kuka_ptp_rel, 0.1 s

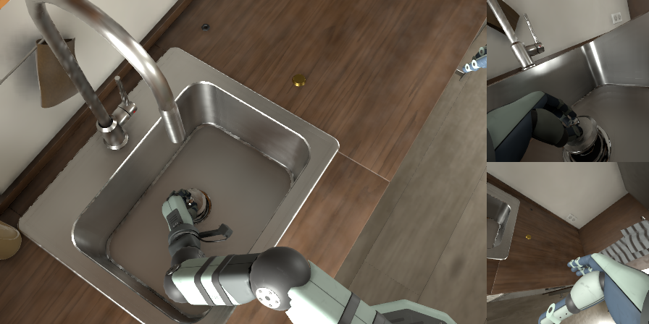R joints 158 -16 54 55 70 -50 -20, 488 59 1214, 0 0 -100, 100 0 0, 81, tips 13 -10 103, 18 89 104, 3 90 105, -11 90 102. L joints 106 37 -39 72 -56 28 8, 545 542 798, 47 -28 -84, -82 -49 -29, 13, tips 13 -25 104, 18 -52 106, 3 -48 105, -10 -44 103. Torso joints 649. Camera 212 474 1815, 37 -7 -93, -19 -98 -1

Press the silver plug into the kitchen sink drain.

R: PTP_REL {A1 0.02, A2 0.06, A3 0.05, A4 0.07, A5 0.02, A6 0.04, A7 0.01}
L: PTP_REL {A1 -1.62, A2 0.47, A3 1.14, A4 -1.24, A5 0.35, A6 0.32, A7 0.14}
L: GRIP(0.0)
